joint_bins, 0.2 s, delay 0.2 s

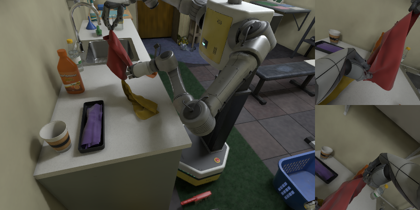R joints 90 66 -72 135 48 -81 89, 614 -121 1267, 31 3 -95, 94 11 31, 0, tips 18 48 133, 25 60 135, 6 58 135, -11 54 131. L joints 50 36 -78 129 -7 -78 146, 549 -62 1053, 31 -76 -57, -93 -37 -1, 0, tips 17 -43 136, 26 -56 136, 7 -56 136, -11 -55 132. Torso joints 792. Base. Camera 641 734 1505, -23 -72 -66, -96 28 3

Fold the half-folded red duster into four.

128 128 128 128 128 128 128 1 128 128 128 128 128 128 128 128 128 128 128 128 128 128 128 128 128 128 128 0 129 120 124 128 132 126 127 130 126 128 128 128 128 128 128 128
